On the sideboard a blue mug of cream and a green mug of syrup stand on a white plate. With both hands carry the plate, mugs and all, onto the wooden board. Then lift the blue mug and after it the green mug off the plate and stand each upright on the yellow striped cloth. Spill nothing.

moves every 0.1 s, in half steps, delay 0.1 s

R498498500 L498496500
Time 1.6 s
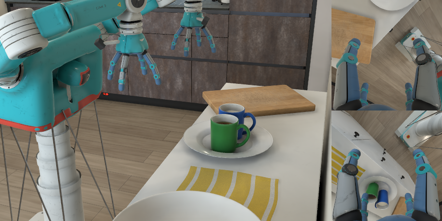C522 R474585517500600500536500593126t500427623i572500623m500572623r428500623e416544475 L520584595499600500463500407126t500573623i573500623m500427623r427500623e497543662

Li502500499r498500499
Li508500496r492500496
L498498500i514500492r486500492
Li519500488r481500488
Li514500491r486500491
Li510500493r490500493
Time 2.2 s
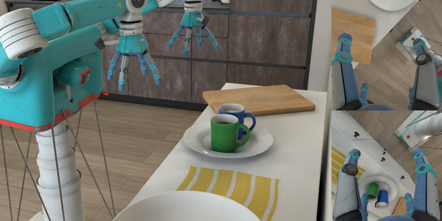C522 R474585517500600500536500593126t500427623i572500623m500572623r428500623e416544475 L520584595499600500463500407126t500573623i588500614m500427623r412500614e497543662

Li505500496r495500496
Li503500497r497500497
hold
Ri502500499r498500499
Ri509500496r491500496
Ri512500494r488500494
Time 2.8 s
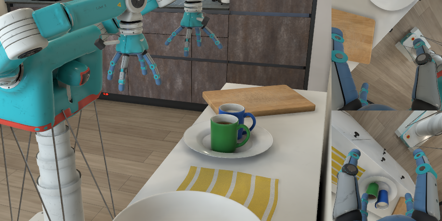C522 R474585517500600500536500593126t500427623i573500623m500572623r427500623e416544475 L520584595499600500463500407126t500573623i596500608m500427623r404500608e497543662

Ri520500487r480500487
hold
hold
Ri506500496r494500496
hold
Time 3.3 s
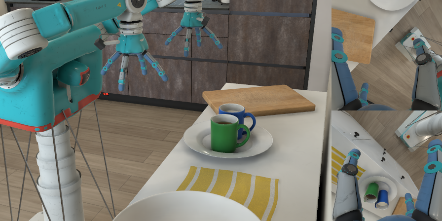C522 R474585517500600500536500593126t500427623i594500610m500572623r406500610e416544475 L520584595499600500463500407126t500573623i596500608m500427623r404500608e497543662

Rt500501500m500499500 Lt500499500m500501500
R512498500501500494500t500509500m500491500 L500500500498498500500t500491500m500509500
R532504498503500483500t500512500m500488500 L502504498496498499500t500488500m500512500
R560508495505500469500t500511500m500489500 L505508495492496499500t500489500m500511500
R587508489505498457500t500508499m500490499 L506514491490492500500t500492500m500511500
R607502483502494445500t500506500m500490500 L508520488486488500500t500494500m500511500
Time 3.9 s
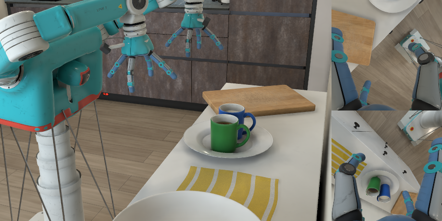C522 R482586517513599502536493593109t500439623i596500608m500561624r404500608e417546474 L521585594499600497464497407108t500561623i596500608m500439624r404500608e497544663

R616494478499492439500t500505500m500489500e503522491 L512522488484488501500t500495500m500511500
R613486472493488436500t500506500m500488500e500522490 L514522487484488501500t500495500m500511500
R604478469489484437500t500507500m500489500e500526488 L512526486484488499500t500494500m500511500
R592472470485482440500t500508500m500489500 L511524484482488499500t500492500m500511500
R580470472480480443500t500508500m500488500 L512524486482488501500t500492500m500512500
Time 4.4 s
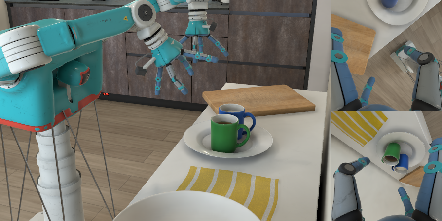C522 R513584511562578505518480596083t500449623i596500608m500545623r404500608e418552472 L525592590500598483475483405083t500552624i596500608m500455624r404500608e499548667

R567470474475478448500t500507500m500488500 L512524486484488501500t500492500m500512500
R555472476471476450500t500507500m500487500 L512524486484488499500t500493500m500513500
R543476480470474455500t500511500m500487500 L512526486482488499500t500489500m500513500
R534480486466474459500t500512500m500489500 L512526486482488501500t500488499m500512499
R527488489463474464500t500512500m500494500 L514524485482488501500t500487499m500507499
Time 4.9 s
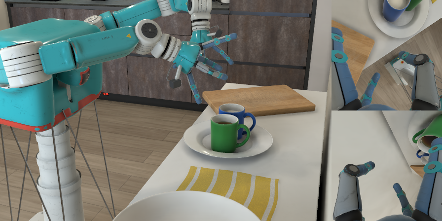C522 R532576504590542509490500600053t500461623i596500608m500528624r404500608e418560469 L529600585503594467486468406053t500539624i596500608m500472624r404500608e501554671

R519498491460476468500t500513500m500496500 L512524486482488499500t500487500m500504500
R511506492459476473500t500503500m500496499 L512524486484486499500t500493500m500501500
R505512495457476475500t500508496i498500502m500485493r502500502 L512526486484486501500t500493497i500500501m500514494r500500501
R501522492456476479500t500505500i501500500m500499500r499500500 L511526484482488501500t500496500m500501500
R496530490454478484500t500508498i499500501m500492497r501500501 L512526486482488499500t500492497i499500502m500510495r501500502
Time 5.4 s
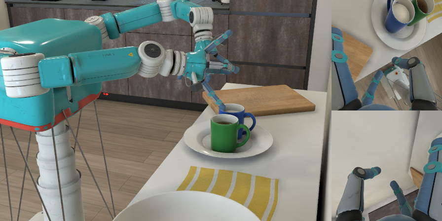C522 R537576503596519521473542587028t500476623i596500609m500517622r404500609e417566467 L533608581508588453498453412027t500523622i596500608m500482622r404500608e502560674

R494538489451480486500t500513495i497500503m500485492r503500503 L512524486484488499500t500486493i495500504m500517490r505500504
R493546485451484488500t500499501i501500499m500505502r499500499 L512524486484488501500t500499500i499500500m500499500r501500500
R492552479450486491500 L511526484482488501500t500506504i503500497m500489505r497500497
R492556475448488495500i502500498r498500498 L512526486482488499500i505500496r495500496
R485562482448482495500t500498501 L512524486484488499500
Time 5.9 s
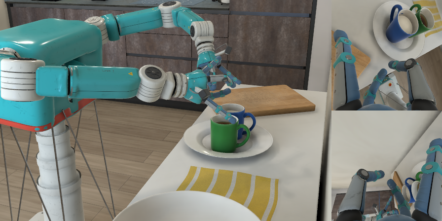C522 R536588499594518529468579553018t500482622i595500609m500514621r405500609e416567466 L536615576514579440508439421014t500516621i592500612m500489619r408500612e503567676

R476568502451468498500 L512524486484488499500
R466578512454460504500 L513526483482488501500e502518500
R458580516455458508500m500501500 L512526486482488501500
R453584510457460510500 L512522486484488499500
R452580502463462511500 L510520486486488498500
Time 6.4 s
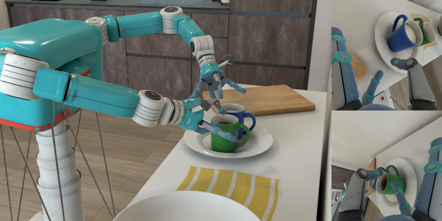C522 R529610499583535544461592501026t500480623i596500609m500519623r404500608e417566467 L540623572521568430517427434026t500520623i596500609m500481623r404500609e504572676

R457568497470470511500 L508516490490490500500
R467546498477478508500 L505510493492494501500
R480524500487486506500 L502504498
R492508499 L500500500498500498500
R498498500500500500500
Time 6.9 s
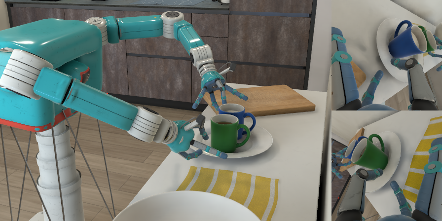C522 R519627499567553552458585467026t500480623i596500608m500520623r404500608e418565468 L543627569526562426521422442026t500520623i596500609m500481623r404500609e504577675

R498498500 L498496500
hold
hold
hold
R498492502 L496494501
hold
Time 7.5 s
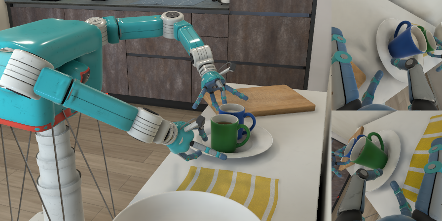C522 R519627499567553552458585467026t500480623i596500608m500520623r404500608e418565468 L543627569527562426521421442026t500520623i596500609m500481623r404500609e504577675

hold
L500496502
hold
hold
Re493508495
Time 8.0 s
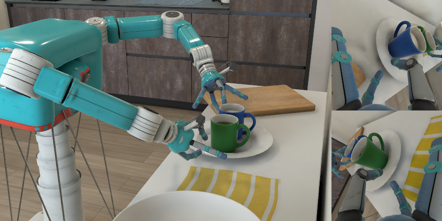C522 R519626499567553552458585467026t500480623i596500608m500520623r404500608e418565468 L543627569527562426521421442026t500520623i596500609m500481623r404500609e504576675

Re488524488
Re487530486
Re488530488 Le500500500
Re488532490 L498496500
R498498500e488534490
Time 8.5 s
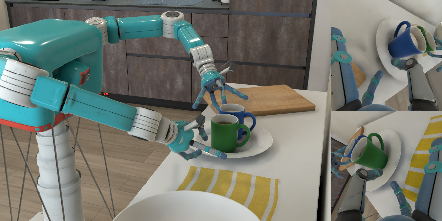C522 R519626499567553552458585467026t500480623i596500608m500520623r404500608e416570466 L543627569527562426521421442026t500520623i596500609m500481623r404500609e504576675

Re490534492
R498496500e493534493
Re491540494
Re493542495
R498498502e493544497
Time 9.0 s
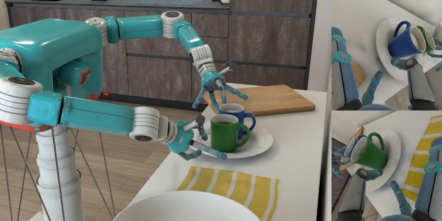C522 R519626499567553552458585467026t500480623i596500608m500520623r404500608e413580463 L543627569527562426521421442026t500520623i596500609m500481623r404500609e504576675

Re494548499
Re494548501
R498498500500500500500e494548503
Re497542505
hold
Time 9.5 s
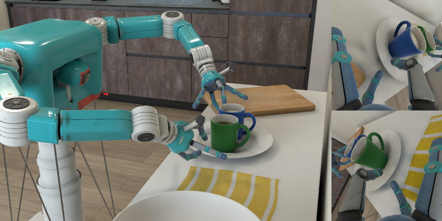C522 R519626499567553552458585467026t500480623i596500608m500520623r404500608e411592463 L543627569527562426521421442026t500520623i596500609m500481623r404500609e504577675

hold
R498498502 L498498500
R499504504 L498506498
R499512506 L497516494
R501520508 L497526492500498500500
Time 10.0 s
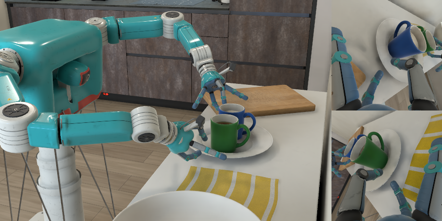C522 R519627499567553552458585467026t500480623i596500608m500520623r404500608e410595463 L543628569527562426521421442026t500520623i596500609m500481623r404500609e504577675

R504524510 L498532490
R506522511 L500530486
R509516515 L501522484
R513508516 L502512479
R517500517 L506502477
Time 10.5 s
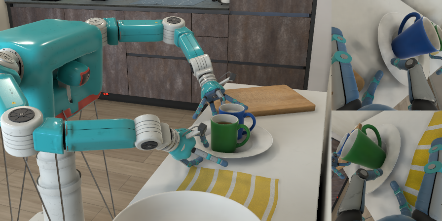C522 R520633502567553552458585467026t500480623i596500608m500520623r404500608e412598465 L542636565527562426521421442026t500520623i596500609m500481623r404500609e505582670

R521498517 L508498474
R519498515 L508496476
R515498514 L505496481
R510496510 L504496487
R505496505
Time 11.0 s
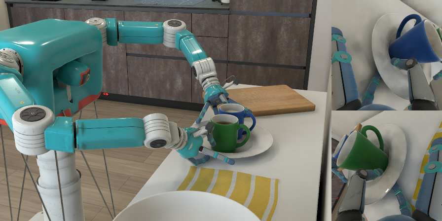C522 R525634506567553552458585467026t500480623i596500608m500520623r404500608e418599469 L545637559527562426521421442026t500520623i596500609m500481623r404500609e506584664

L500496498
hold
hold
Rt500504500m500496500 Lt500495500m500503501
Rt500505500m500495500 Lt500494500m500504501
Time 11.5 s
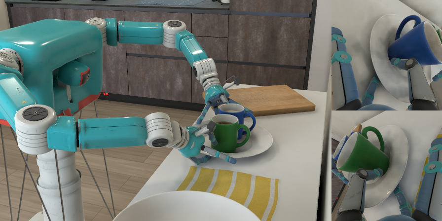C522 R526634507567553552459585467026t500480623i596500608m500520623r404500608e419599469 L545636558527562426521421442026t500520623i596500609m500480623r404500609e506584663

Rt500505500m500495500 Lt500494500m500505500
Rt500505500m500499499 Lt500494500m500506500
Rt500505500m500500499 Lt500494500m500506500
Rt500505500 Lt500494500m500506500
Rt500505500 Lt500494500m500501499
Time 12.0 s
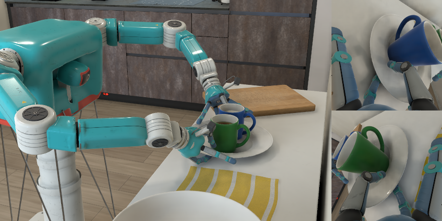C522 R526634507567553552458585467016t500489623i596500608m500518623r404500608e419599469 L545636558527562426521421442010t500510624i596500609m500486624r404500609e506584663

Rt500505500 Lt500494500
Rt500505500 L498496500t500497498m500508496
Rt500505500 Lt500490492i498500502m500522488r502500502
Rt500505496i499500501m500489495r501500501 Lt500482485i496500504m500534476r504500504
Rt500514489i495500504m500476486r505500504 Lt500479481i494500505m500538465r506500505
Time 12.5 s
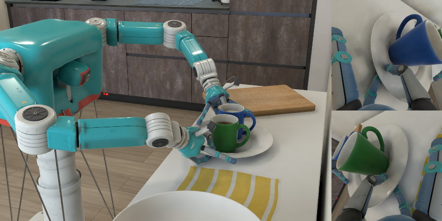C522 R526634507567553552458585467009t500496623i596500608m500518623r404500608e419599469 L545637558527562426521421442000t500501620i595500609m500490623r405500609e506584663

Rt500520482m500466474 Lt500482484i494500505r506500505
R498492502t500518484i495500504m500466471r505500504 Li495500504r505500504
Rt500514488i495500504m500467472r505500504 Lt500483486i495500504r505500504
R496486501500500498500t500512489i495500504r505500504 L498488500498500498500i495500503r505500503
R496484501499500496500i494500504r506500504 L496486501497500496500e500492502
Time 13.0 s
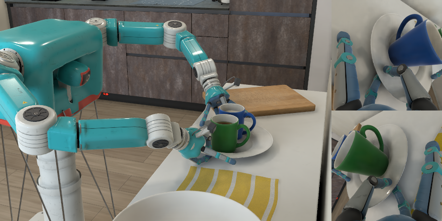C522 R526635507567553552458585467000t500505616i590500614m500513621r410500614e419599469 L545637558527562426521421442000t500499618i588500616m500491622r412500616e506584663

R496480503497500492500i494500504m500467471r506500504 L494480503497500494500e501488504
R494472503497500492500t500512490i494500504m500466471r506500504 L494474503499500492500i496500503m500537464r506500504
R494464503i494500503 L494464503499500492500t500486488i494500503m500538463
R492458501499500496500i495500503 L492460503i496500502
R492460501t500511490m500465470r505500503 L494466503i499500500r505500503
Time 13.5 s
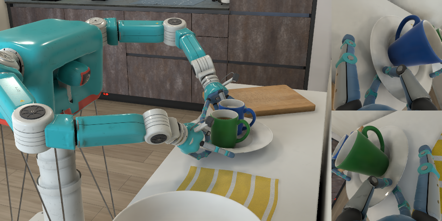C522 R526630507569551552461586466000t500506616i581500620m500513621r415500617e417598468 L545632558530559425519420444000t500497618i580500620m500490623r413500616e506582664

R494468503i497500502 L494470503i498500501m500538462r504500502
R496480503498500498500i498500501m500465469 L495478505
Rr503500502 L496486503t500487489i496500502r505500503
hold
Rt500510491
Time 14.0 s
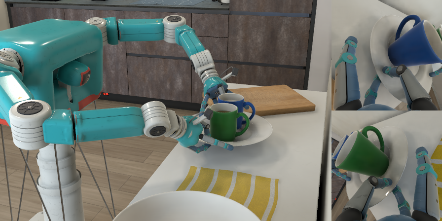C522 R525626507569551552462586466000t500506616i577500621m500513622r417500618e417595467 L544629558530559425519420444000t500497618i577500621m500490623r414500616e506579665

Rr502500501 L496492503499502496500
Rr501500501
R494490503 L496492503t500488490i499500500m500539461r506500503
L496492503501500496500
Rm500465468r499500499
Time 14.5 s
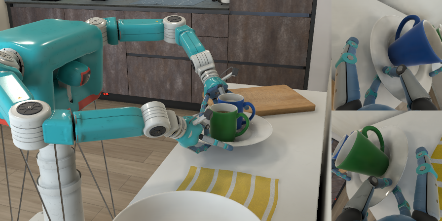C522 R525626507569551551462586466000t500506616i577500621m500513621r417500619e417595467 L544629558529559425518419444000t500497618i576500622m500490623r414500616e506579665

hold
hold
R500486510 L502488510
R503484520 L505484519
R508480533500502498500t500510492 L512482532501502496500t500489491m500539460
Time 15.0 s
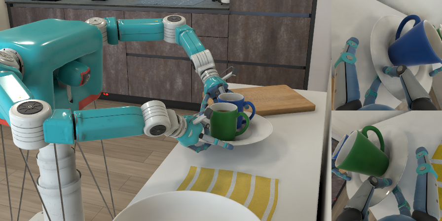C522 R526626508569551551462586466000t500506616i577500621m500513621r418500619e417594467 L545628559530559425518419444000t500498618i575500622m500490623r414500616e506579666

R514478544 L517480542501504496500
R518478558500502498500 L524480555
R522478569500504498500 L528482568502504498500
R524482581500504498500m500465467 L532484578m500539458
R527484585498504498500 L533488584499504496500
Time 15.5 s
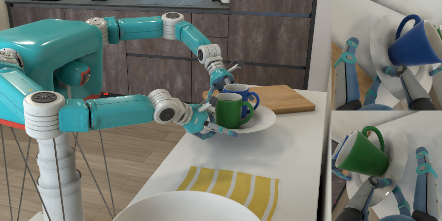C522 R531623523570551550461586467000t500506616i577500621m500513621r418500620e424590471 L552625574528559424517420443000t500498618i575500622m500490623r414500616e504578676

R528488590498504500500 L536490587499506496500
R529490594500504498500t500509492 L536492591501506496500
R529492596500506498500 L534494591501506496500
R529490594 L534494591501506496500t500490492
R529488596500504498500 L537494593501506496500
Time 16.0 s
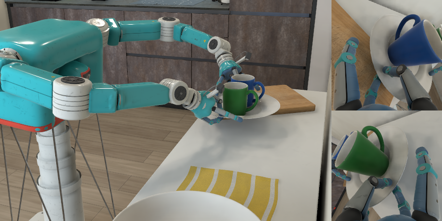C522 R540622548572551547460586468000t500506616i577500621m500513621r418500620e438585485 L563625598525559423514419443000t500498618i575500622m500490623r415500616e500584691

R529492596500506498500 L536494591501506496500
R527492597500506498500 L534494591
R527490595500504498500 L534494589499506496500
R527492593500504498500 L534496587t500490493m500539457r506500503
R525494585 L530498580502504498500
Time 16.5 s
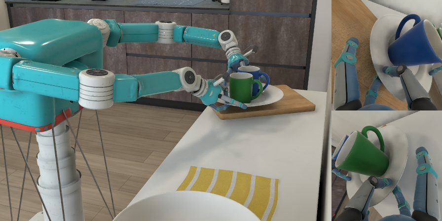C522 R548623575574551544459586470000t500506616i577500621m500513621r419500620e449587506 L573625624521559422511419442000t500498618i575500622m500490623r415500616e496588697

R521498571500504500500m500464466 L526500567502504498500
R516500558 L520502555501504496500
R510504543500502498500t500509493 L513506540501504496500
R505504530500502498500 L509508527
R503506516500502500500 L502508514502502500500
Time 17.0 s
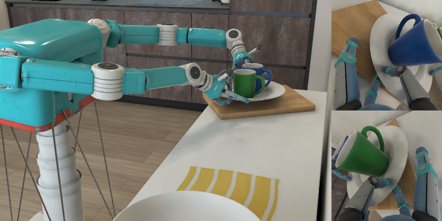C522 R554625591575551542458586471000t500505616i577500621m500513621r419500620e453589528 L580628640519559421510419442000t500498618i575500622m500490623r415500616e498591694

R500504510 L499506506
R497504505500500502500 L496504503504502497500
R496502503 L496502501504502497500t500491493m500539456r504500503
R496498501500500500500 L496500499502502500500
R496494501 L496498499
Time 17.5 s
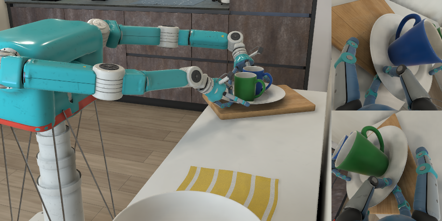C522 R555629593575552542456585472000t500505616i577500621m500513621r419500620e453591533 L581631642518560422512420441000t500498618i575500622m500490623r415500617e499592690

R496492501500500500500 Lm500539455r506500503
hold
hold
R496494501 L496498499
R496498501 L496502499
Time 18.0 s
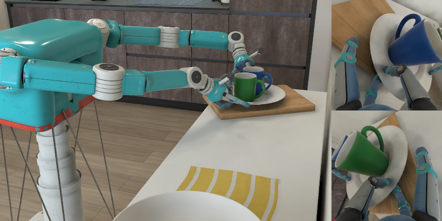C522 R555629593574552542456585472000t500505617i577500621m500513621r419500620e453591534 L581631642517560422512420441000t500499618i575500622m500491623r415500617e499592689

hold
R498496500
hold
hold
R498500500500500500500t500506495m500470476r498500499 L495506497502500500500t500493495m500534468r504500502
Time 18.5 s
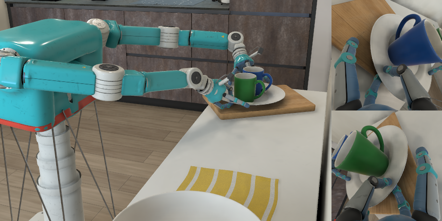C522 R555630593574552542456585472000t500505617i577500621m500513621r419500620e453592534 L581632642518560422512420441000t500499619i575500622m500491622r415500617e500592689

Rt500502498m500488493r499500499 Lt500497499m500514492r501500501
R498498502t500499500m500501500r499500500 L495504497t500501500m500499500r499500500
Rt500498500m500502500r501500501 Lt500502500m500498500r500500501
Rt500497501m500502500 Lt500503500m500497499r501500500
Rt500495501m500502500 Lt500505500m500497499r499500499
